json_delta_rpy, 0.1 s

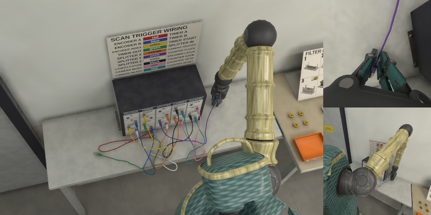R 538 -581 40, 0 -1 -100, 91 42 -1, 11. Base. Camera 11 340 1729, 36 -34 -87, -65 -76 3

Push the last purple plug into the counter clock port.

{"arm": {"position": {"x": -1.8, "y": 3.0, "z": 24.1}, "grip": 0.00}}
